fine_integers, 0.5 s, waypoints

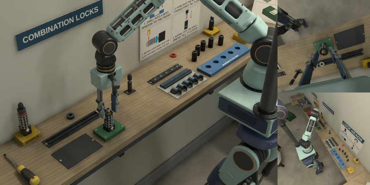R 374 440 109, 1 -1 -100, 6 100 -1, 44. Base. Camera -614 1270 1154, 57 -56 -60, -71 -71 0
37393,43985,10850,898,31333,-97,4443,0,0,0

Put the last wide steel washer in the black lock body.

38183,43076,14994,4369,31023,-71,4844,0,1,0
